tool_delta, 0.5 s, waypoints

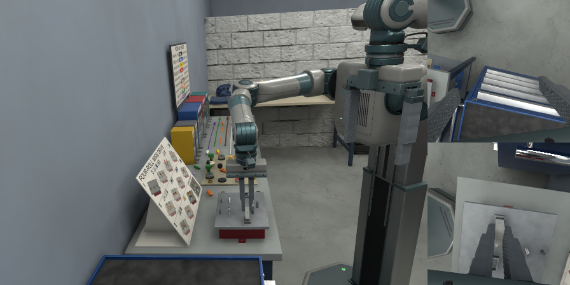R 82 555 925, 0 100 0, -100 0 8, 13. L 315 235 602, 0 100 0, 31 0 -95, 128. Base. Camera 684, -2 33 94, 100 5 0

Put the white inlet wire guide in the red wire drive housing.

R500500511500500500487 L500500500500500500500 B500500500
